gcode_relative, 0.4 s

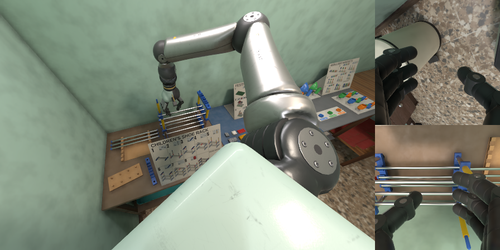R 544 -326 1114, 0 -2 -100, 33 94 -2, 37, tips 0 -28 145, 23 27 147, 0 27 146, -23 27 146. L -193 315 524, -32 25 -91, 50 -77 -39, 50, tips 0 34 145, 23 -33 147, 0 -33 147, -23 -33 147. Base. Head -41 52. Camera 109 -51 1615, 47 -41 -78, -66 -75 0

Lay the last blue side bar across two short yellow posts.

T1 G91 G1 X0.5 Y103.3 Z-24.0 A-1.2 B0.9 C1.2 S37.2
T2 G91 G1 X0.0 Y0.0 Z0.0 A0.0 B0.0 C0.0 S50.0
